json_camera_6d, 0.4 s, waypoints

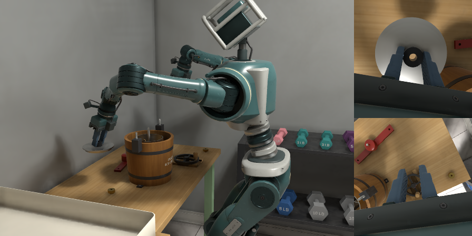R -7 -131 1859, -29 88 38, 61 -13 78, 22. L -317 96 1493, -31 86 40, 50 -21 84, 31. Base. Camera 634, -1 -97 -23
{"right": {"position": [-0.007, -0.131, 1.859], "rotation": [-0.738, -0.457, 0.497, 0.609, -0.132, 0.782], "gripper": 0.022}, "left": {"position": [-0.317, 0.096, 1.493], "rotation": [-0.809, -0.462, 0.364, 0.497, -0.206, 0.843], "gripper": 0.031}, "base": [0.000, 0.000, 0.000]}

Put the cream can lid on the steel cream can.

{"right": {"position": [-0.007, -0.132, 1.859], "rotation": [-0.738, -0.457, 0.497, 0.609, -0.132, 0.783], "gripper": 0.022}, "left": {"position": [-0.188, 0.000, 1.536], "rotation": [-0.693, -0.499, 0.521, 0.669, -0.177, 0.722], "gripper": 0.000}, "base": [0.000, 0.000, 0.000]}
